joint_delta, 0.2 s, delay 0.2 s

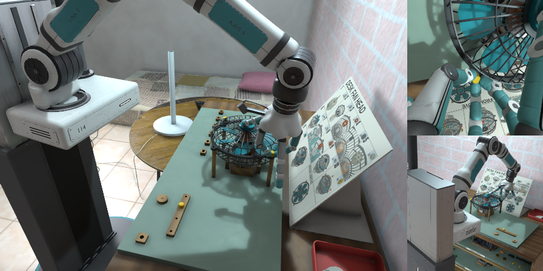R joints -8 40 84 13 61 -38, 641 134 139, -11 17 -98, 78 63 2, 7, tips 0 -10 144, 114 -37 128, 8 10 146, -6 10 145, -110 -35 132. Torso joints 674. Base. Camera 731 -505 567, -35 78 -52, 91 41 0

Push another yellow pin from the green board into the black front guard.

R500499500500502500501t500499500i500499500m500500499r500500499l500500500 B500500500
